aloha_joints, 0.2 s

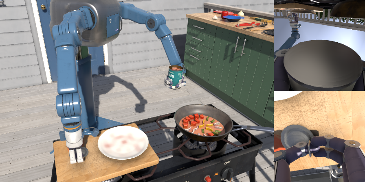R joints 103 61 39 -12 -58 1, 414 -736 794, 0 1 -100, 57 -82 -1, 0, tips 0 -8 124, 12 -6 124, -12 -5 125. L joints 88 -17 56 111 -78 118, 603 -165 873, 11 -99 2, 99 11 0, 17, tips 0 25 142, 12 -10 142, -12 -9 142. Torso joints 713. Camera 847 -1213 1394, -35 82 -46, 92 39 0
[1.534, -0.304, 0.979, 1.935, -1.366, 2.065, 0.13, 0.000, 0.025, 0.142, 0.012, -0.010, 0.142, -0.012, -0.009, 0.142, 1.791, 1.062, 0.679, -0.202, -1.011, 0.020, 0.00, 0.000, -0.008, 0.124, 0.012, -0.006, 0.124, -0.012, -0.005, 0.125, 0.713]

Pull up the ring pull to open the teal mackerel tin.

[1.541, -0.305, 0.988, 1.934, -1.363, 2.063, 0.01, 0.000, -0.002, 0.131, 0.012, 0.008, 0.136, -0.012, 0.008, 0.135, 1.790, 1.064, 0.683, -0.202, -1.007, 0.020, 0.18, 0.000, -0.028, 0.129, 0.012, 0.022, 0.130, -0.012, 0.024, 0.131, 0.713]
